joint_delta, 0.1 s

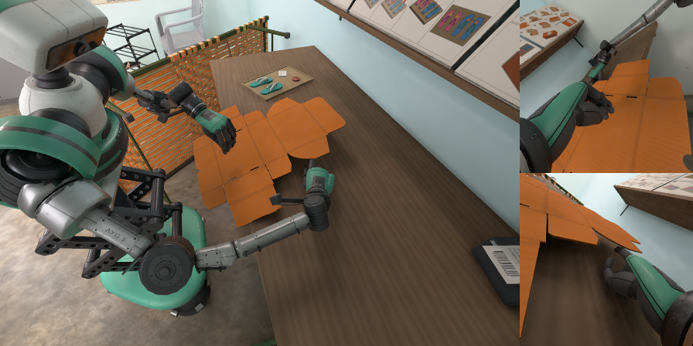R joints 61 36 -39 63 109 -57 -70, 676 -176 780, 23 42 -88, 41 78 48, 0, tips 39 83 86, 27 142 99, 6 40 64, -9 38 58, -21 38 54. L joints 36 34 -39 139 33 -67 14, 428 -17 857, 26 -25 -93, -59 72 -36, 0, tips 16 -60 118, 23 -50 124, 6 -44 121, -13 -51 121, -27 -53 109. Torso joints 156. Base. Camera 428 -594 1369, 12 65 -75, 97 -24 -4

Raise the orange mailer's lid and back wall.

Rt501500500i500501499m500500500r500500500l500500501 L441430455500233503609501t503479485i496516492m499504499r500499500 B500500500
